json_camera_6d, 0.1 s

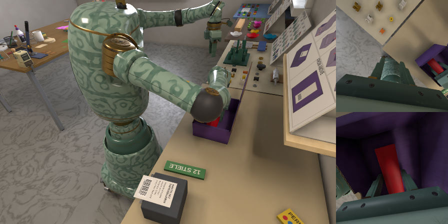R 217 24 890, 7 78 62, 90 22 -37, 50. L 233 -312 1010, 7 78 62, 9 62 -78, 39. Base. Camera 1360, -7 -78 -63
{"right": {"position": [0.217, 0.024, 0.890], "rotation": [0.422, -0.590, 0.688, 0.904, 0.215, -0.370], "gripper": 0.050}, "left": {"position": [0.233, -0.312, 1.010], "rotation": [0.994, -0.110, 0.025, 0.088, 0.616, -0.783], "gripper": 0.039}, "base": [0.000, 0.000, 0.000]}

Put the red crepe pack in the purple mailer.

{"right": {"position": [0.216, 0.025, 0.891], "rotation": [0.423, -0.590, 0.688, 0.903, 0.216, -0.370], "gripper": 0.066}, "left": {"position": [0.233, -0.312, 1.010], "rotation": [0.994, -0.110, 0.025, 0.088, 0.615, -0.783], "gripper": 0.039}, "base": [0.000, 0.000, 0.000]}
